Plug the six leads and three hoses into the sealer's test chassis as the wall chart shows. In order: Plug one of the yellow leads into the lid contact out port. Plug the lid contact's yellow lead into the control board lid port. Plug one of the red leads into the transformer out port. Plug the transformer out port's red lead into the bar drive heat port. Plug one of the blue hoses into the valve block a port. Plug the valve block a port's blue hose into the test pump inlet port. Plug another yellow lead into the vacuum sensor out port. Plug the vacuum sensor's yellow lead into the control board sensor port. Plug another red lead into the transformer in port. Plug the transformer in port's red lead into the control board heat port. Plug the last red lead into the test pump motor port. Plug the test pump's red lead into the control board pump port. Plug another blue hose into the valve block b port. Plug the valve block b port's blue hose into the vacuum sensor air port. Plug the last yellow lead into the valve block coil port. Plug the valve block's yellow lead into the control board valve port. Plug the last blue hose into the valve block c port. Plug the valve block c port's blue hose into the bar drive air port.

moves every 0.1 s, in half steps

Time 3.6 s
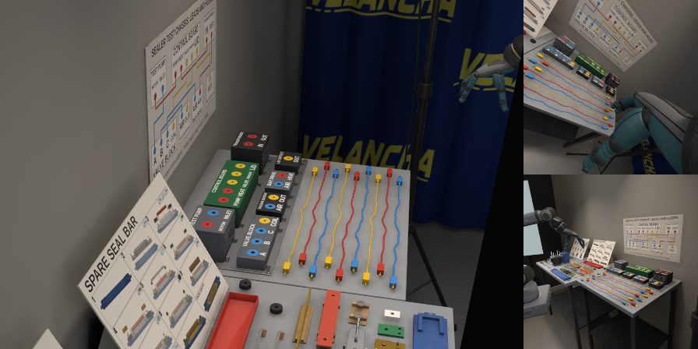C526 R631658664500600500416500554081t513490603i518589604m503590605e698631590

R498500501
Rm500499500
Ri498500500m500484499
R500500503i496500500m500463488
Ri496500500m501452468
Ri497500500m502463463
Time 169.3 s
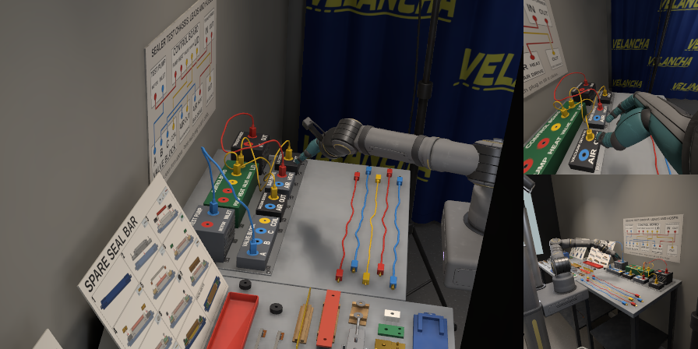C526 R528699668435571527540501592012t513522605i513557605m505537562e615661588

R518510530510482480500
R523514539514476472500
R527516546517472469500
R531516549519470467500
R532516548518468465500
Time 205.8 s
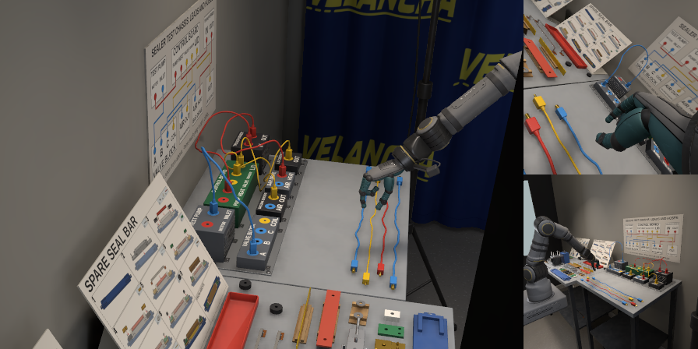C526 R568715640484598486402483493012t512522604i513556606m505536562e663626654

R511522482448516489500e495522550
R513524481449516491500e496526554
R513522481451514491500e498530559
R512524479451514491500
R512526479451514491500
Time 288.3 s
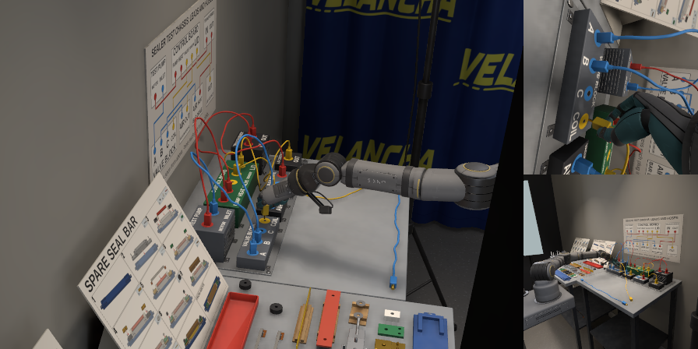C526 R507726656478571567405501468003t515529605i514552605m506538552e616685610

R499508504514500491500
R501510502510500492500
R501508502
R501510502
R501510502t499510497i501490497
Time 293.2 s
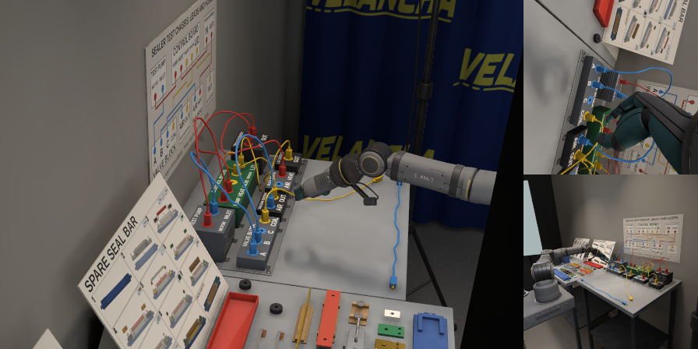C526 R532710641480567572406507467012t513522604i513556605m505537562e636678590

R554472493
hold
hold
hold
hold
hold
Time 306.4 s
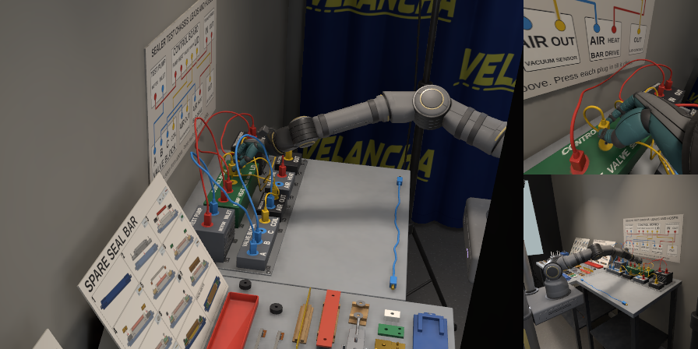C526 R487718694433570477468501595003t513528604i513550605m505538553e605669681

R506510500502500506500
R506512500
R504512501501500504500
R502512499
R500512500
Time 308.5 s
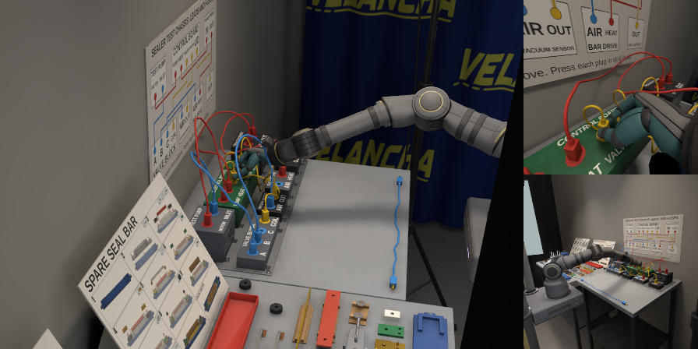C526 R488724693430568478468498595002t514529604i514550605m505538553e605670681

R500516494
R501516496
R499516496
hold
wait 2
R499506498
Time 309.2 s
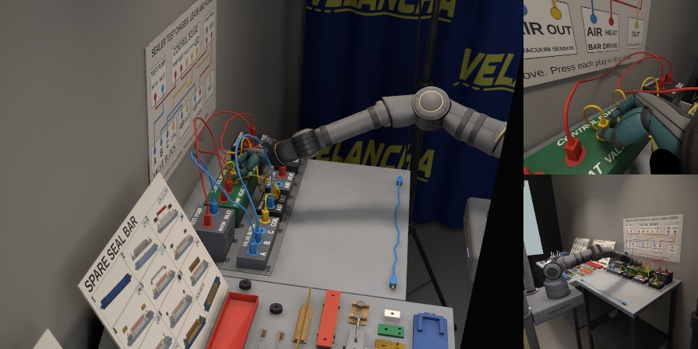C526 R488724693430568478468498595002t514529604i514550605m505538553e605670681

R500498500
R499492503497500497500
R496490501497502497500
R498490501497512497500
R499490498497524499500
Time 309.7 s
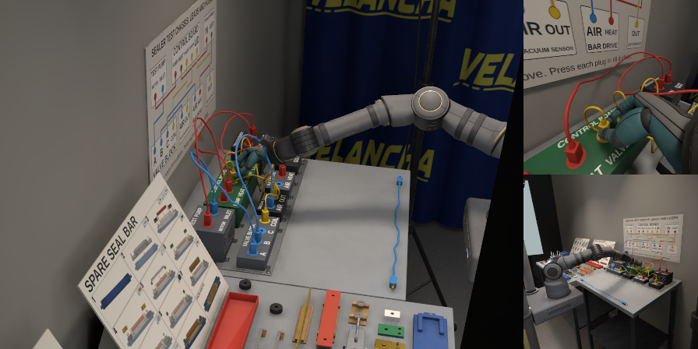C526 R488723694431569479470500596002t512529604i513550605m505538553e605670681

R501492497498534501500
R503492495500542500500
R503492495500544500500
R503492495500546500500
R503492497501542502500
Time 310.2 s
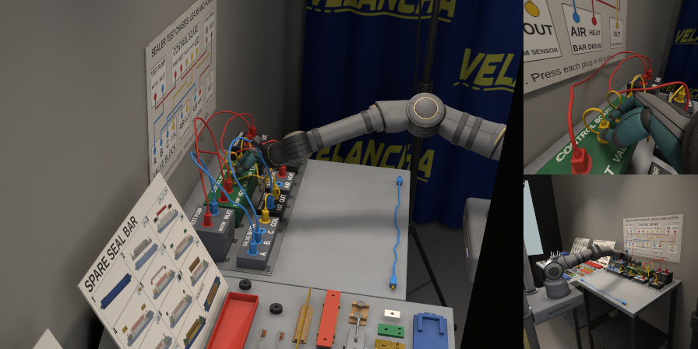C526 R487722693428569497496501600002t511529604i513550605m505538553e601671674

R503490497503536501500
R504490499503526501500
R504494499502516499500
hold
hold
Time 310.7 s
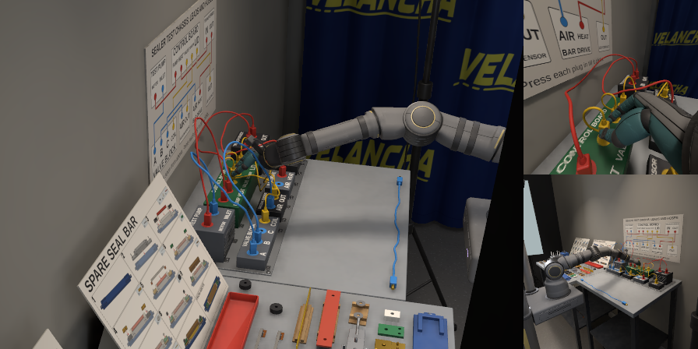C526 R488721693428569508511500599002t512529604i513550605m505538553e597674668

R501502502500502500500
hold
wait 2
R500508500
R499516498
R497522497
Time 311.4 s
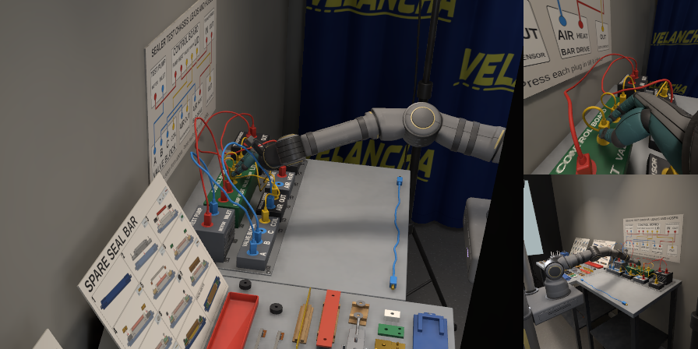C526 R488722693428569508511500599002t512529604i513550605m505538553e597675668

R497526497
R497526497
R497524499
R497522497
R494520496
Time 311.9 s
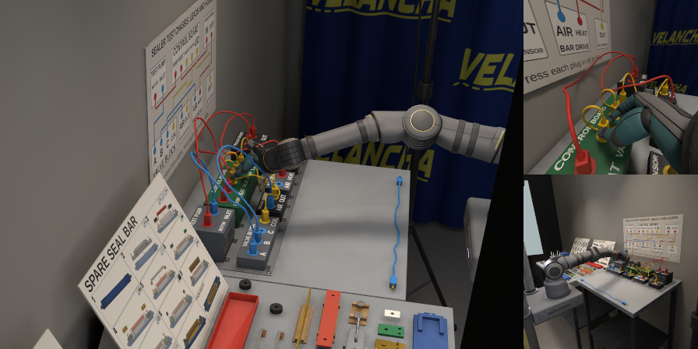C526 R488724693428568508512500599002t514529604i514550605m505538553e597676667

R496516495
R500514494
hold
R497514497
hold
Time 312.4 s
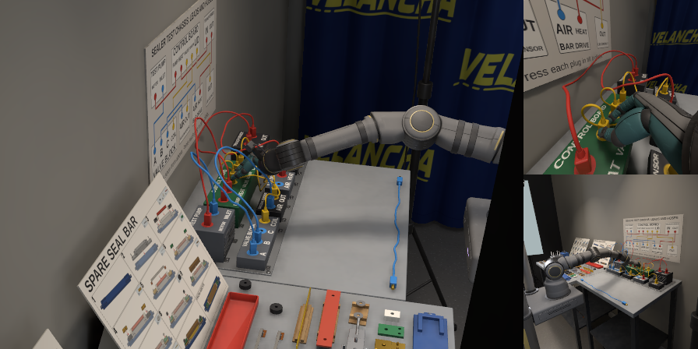C526 R488724693427568509512500599002t514529604i514550605m505538553e596676667

hold
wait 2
R497506499
R498500501t502525488i505474487
R499498503t500509497i501491497
R499496503t500499500i500501500
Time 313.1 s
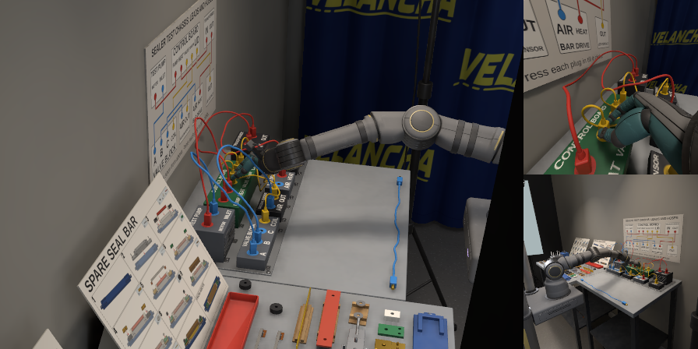C526 R488724693428569508511500599003t514528604i513550605m505538553e597676667

hold
Rt500499500i500502500
Rt501499500i500502500
Rt501495500i500505500m500500501
Rt500495500m500501503
Rt499496500m500499505
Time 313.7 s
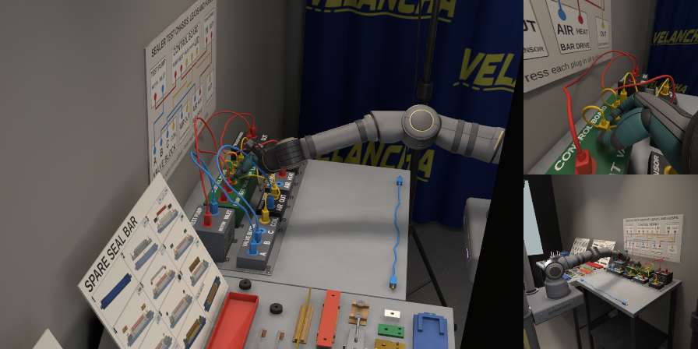C526 R487724693428569508511500599011t514523604i513556605m505538554e597676667

R503498501m500500505
R506494500500498500500t499500500m500500505
R513488500500496500500i499500500
R521478500500490500500e522460537
R532470502500484500500m500500501
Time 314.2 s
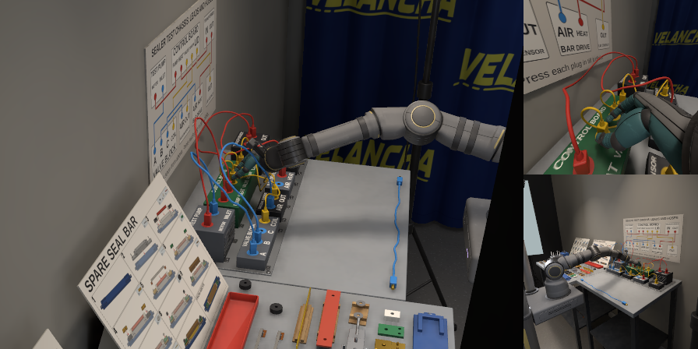C526 R489722693428569507509500600013t513522604i513557605m506538560e598673669

R542460505500474500500
R549454507500466500500
R554450510499458498500m500499501
R557452513499454498500
R562454516499452498500
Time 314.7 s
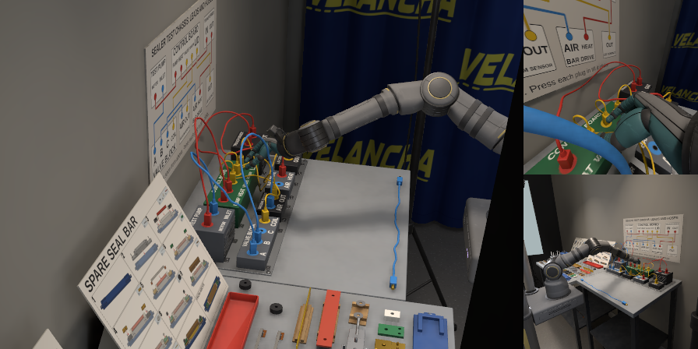C526 R497714694428569492488500599013t513522604i512557605m506537561e609658681

R568456514498450501500m500500501
R583460509500450500500m500500501
R597464500500448500500e610432534
R615470492499450498500e619432524
R627476484499450498500e623438515
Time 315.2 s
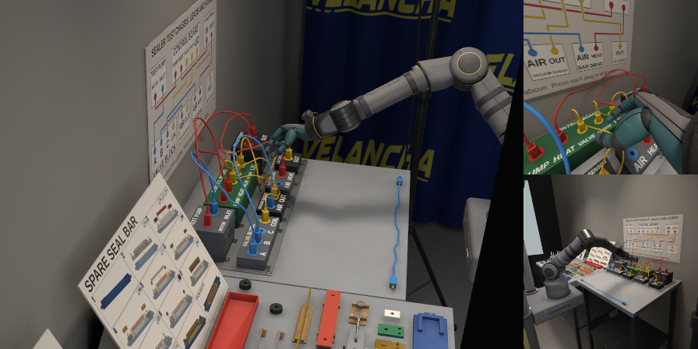C526 R513707694434569470458499591013t513522604i512557605m506537562e628645688

R626480480497454499500e617444504
R615486479499458498500
R591490483497466499500
R565494487499476498500
R537496492
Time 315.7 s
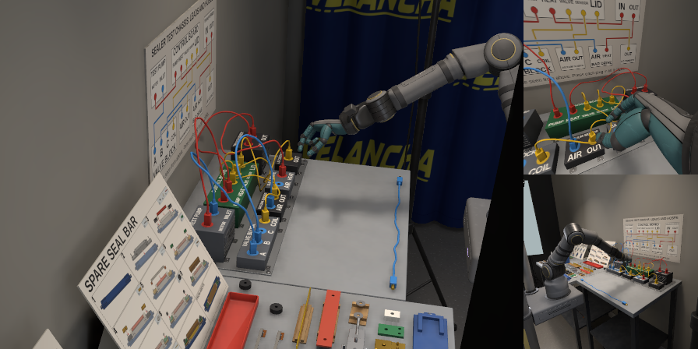C526 R533704690444569454436500577013t513522604i512557605m506537562e647637689

R518498496500492500500
hold
hold
hold
hold
hold
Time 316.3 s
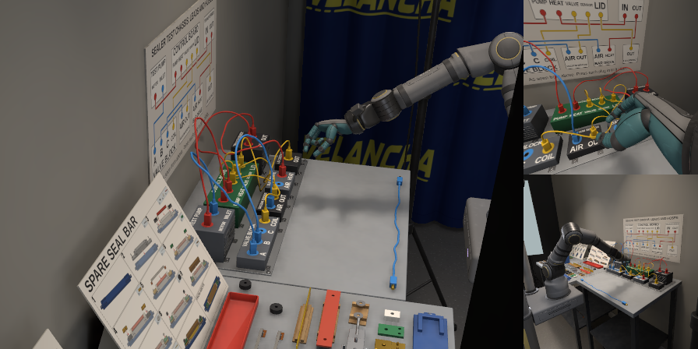C526 R536704690446569452434500575013t513522604i512557605m506537562e649637689

hold
R498498501
hold
hold
R499498503
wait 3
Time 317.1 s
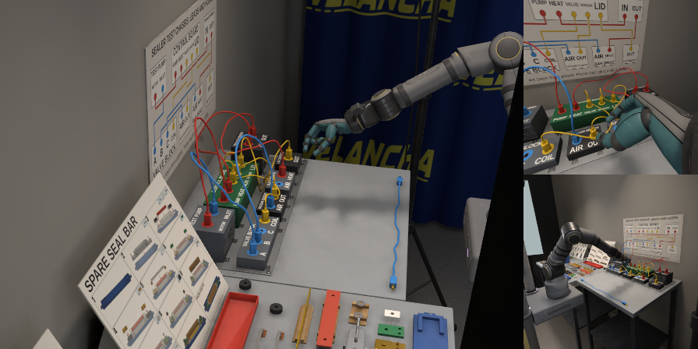C526 R536703690446569452434500575013t513522604i512557605m506537562e649636688

B500499500
B498492500
B493478500
R501500504 B488463500
R504500507498500501500 B485451500
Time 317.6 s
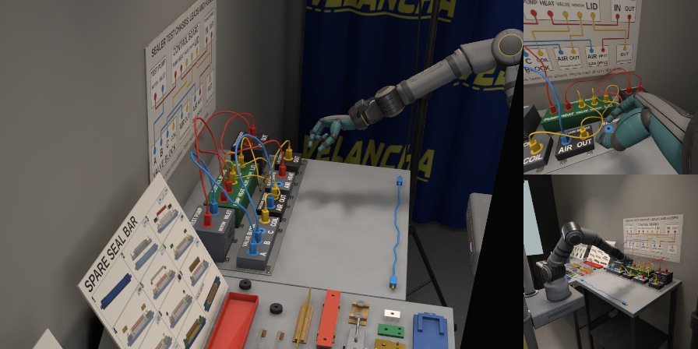C526 R541703699446569452434500575013t513522604i512557605m506537562e653636695

B483444500
B483443499
B484448499
B488458500
B492472500
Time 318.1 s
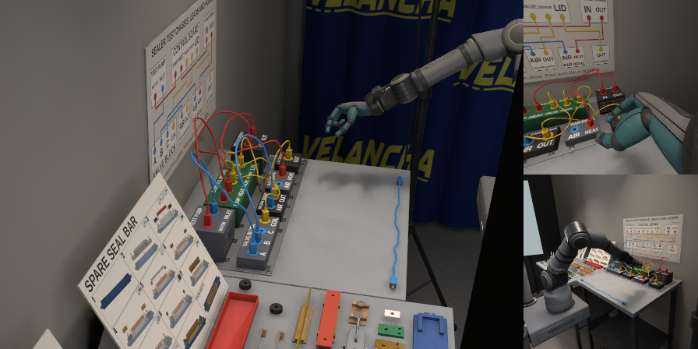C526 R553703723446569452434500575013t513522604i512557605m506537562e666636719

hold
hold
hold
hold
hold
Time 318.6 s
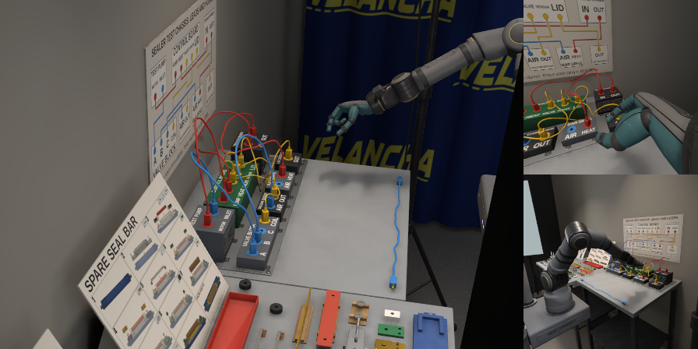C526 R554703724446569452434500575013t513522604i512557605m506537562e667636722

hold
hold
R501502491500498500500
R505506477500496500500
R511512450500492500500
R519516422500490500500
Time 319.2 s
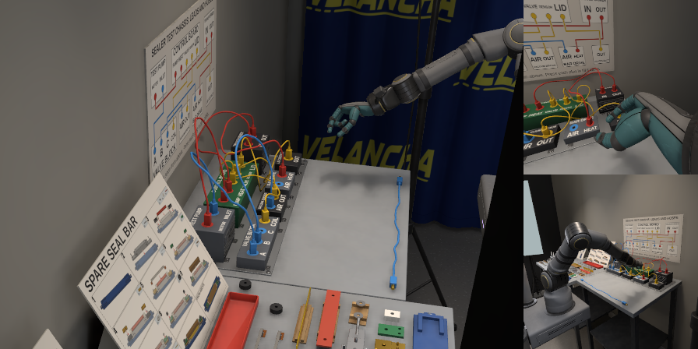C526 R554704721446569451433500574013t513522604i512557605m506537562e668637723

R525522395500486500500
R530524379500482500500e512530532
R533526367500480500500
R534528359500478500500e493542536
R533530357502478499500e480548536
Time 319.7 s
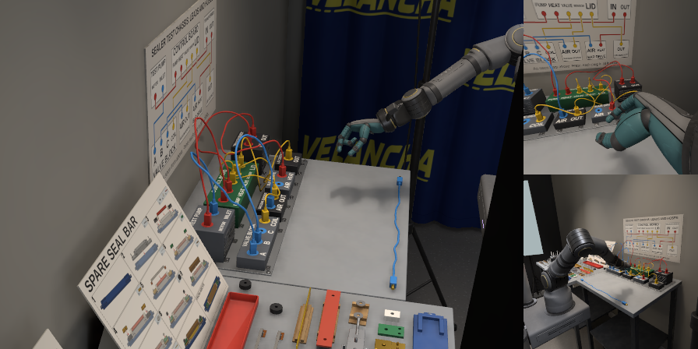C526 R560709699452569446425500567013t513522604i512557605m506537562e670643730

R534530359502478499500e468548531
R533530361502480499500e455552529
R533528361500480500500e443556525
R534528359500480500500e432554516
R536530358499478498500e420546501
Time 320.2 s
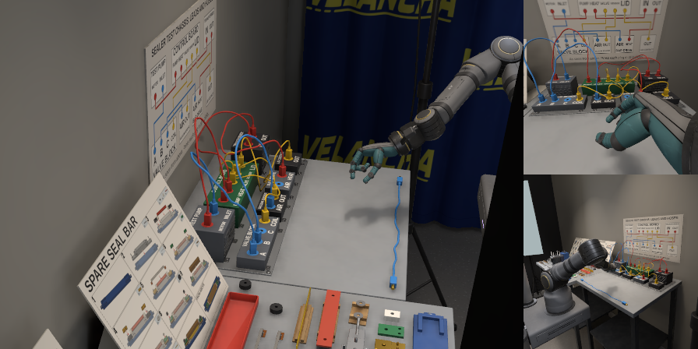C526 R566714672460570441417500556013t513522604i512557605m506537562e662654735

R536530358499478498500e412536487
R534530359499478498500e403548481
R534530360500480500500e397558475
R534530360500480500500e393558463
R534530360500480500500
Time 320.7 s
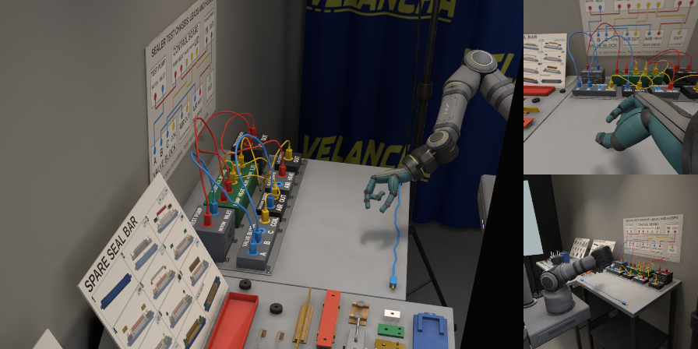C526 R573720645468570436410500544013t513522604i512557605m506537562e644663732

R533532361500478500500
R531540370502478499500
R527546384502476499500
R524554406502478499500
R518556427500478500500
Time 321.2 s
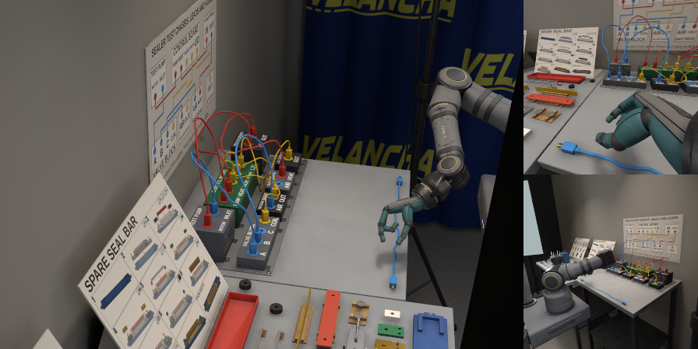C526 R579728621478571433405500531013t513522604i512557605m506537562e626671720

R514548451500484500500
R509534470500488500500
R505520484
R501510491
hold
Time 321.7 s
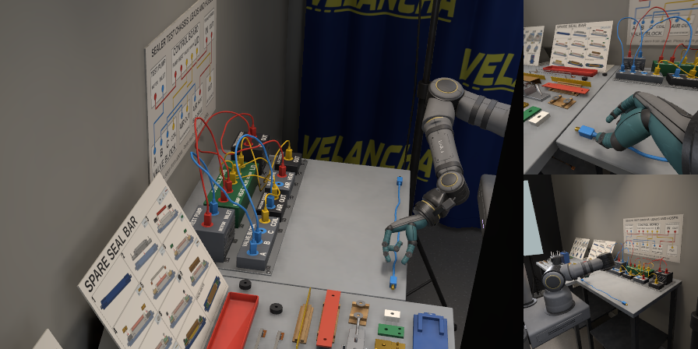C526 R581735614483571431403500523013t513522604i512557605m506537562e622676715

hold
hold
hold
R498504494500498500500
R498512486500496500500
R493522473499494498500
